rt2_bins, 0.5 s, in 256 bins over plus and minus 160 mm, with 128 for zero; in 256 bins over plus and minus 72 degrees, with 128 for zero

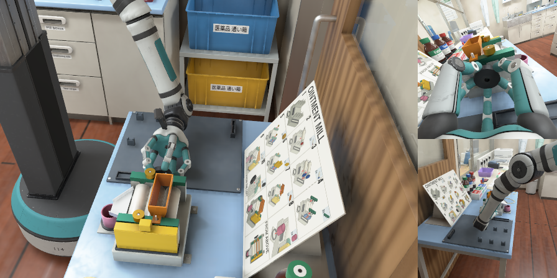R 531 -539 73, -3 -100 -7, -34 8 -94, 43, tips 0 -30 146, 28 -8 146, 17 23 146, -17 25 146, -29 -9 146. Base. Camera 679 -1193 776, -4 75 -66, 100 8 4

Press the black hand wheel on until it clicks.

0 128 121 128 128 128 128 209 128 128 128 128 127 128 128 128 128 127 127 128 128 128 128 128 128 128
